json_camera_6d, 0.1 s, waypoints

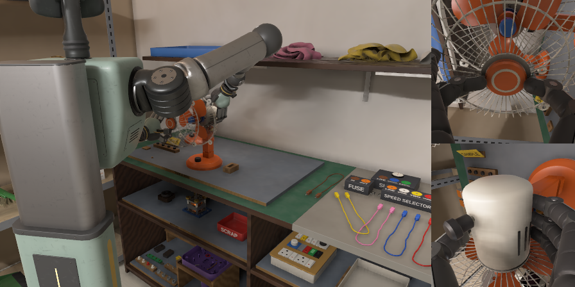R -31 -130 1495, -49 61 62, 61 75 -25, 66, tips 0 -45 144, 23 38 146, 0 39 146, -23 39 146. L -190 -87 1383, 56 -30 77, 4 94 33, 41, tips 0 33 131, 23 -80 145, 0 -26 130, -23 -79 145. Base. Camera 1369, -2 -95 -31
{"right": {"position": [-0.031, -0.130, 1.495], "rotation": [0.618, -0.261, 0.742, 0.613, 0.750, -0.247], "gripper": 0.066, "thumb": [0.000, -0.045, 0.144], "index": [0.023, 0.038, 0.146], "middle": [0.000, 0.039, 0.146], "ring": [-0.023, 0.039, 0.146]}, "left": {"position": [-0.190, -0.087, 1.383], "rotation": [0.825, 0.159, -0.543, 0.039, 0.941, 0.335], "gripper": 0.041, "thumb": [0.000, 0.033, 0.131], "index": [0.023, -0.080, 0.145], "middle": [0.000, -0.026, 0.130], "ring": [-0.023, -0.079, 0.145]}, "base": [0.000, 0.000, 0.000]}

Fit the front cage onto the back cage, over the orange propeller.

{"right": {"position": [-0.030, -0.122, 1.497], "rotation": [0.626, -0.266, 0.733, 0.614, 0.747, -0.254], "gripper": 0.051, "thumb": [0.000, 0.001, 0.130], "index": [0.023, 0.014, 0.141], "middle": [0.000, 0.014, 0.141], "ring": [-0.023, 0.014, 0.141]}, "left": {"position": [-0.149, -0.083, 1.367], "rotation": [0.807, 0.169, -0.567, 0.037, 0.942, 0.334], "gripper": 0.027, "thumb": [0.000, 0.017, 0.123], "index": [0.023, -0.079, 0.145], "middle": [0.000, -0.004, 0.118], "ring": [-0.023, -0.077, 0.146]}, "base": [0.000, 0.000, 0.000]}
